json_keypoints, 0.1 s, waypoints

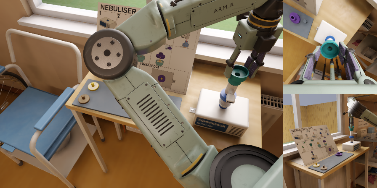R 424 -285 239, 1 0 -100, -47 -88 -1, 52. Camera 251 179 647, 53 -37 -77, -61 -79 -4
{"arm": {"points": [422.8, -285.5, 358.8, 440.8, -253.2, 239.2, 406.9, -316.6, 238.5]}}

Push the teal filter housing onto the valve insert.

{"arm": {"points": [423.8, -285.5, 352.0, 438.8, -257.0, 232.2, 409.2, -312.4, 231.8]}}
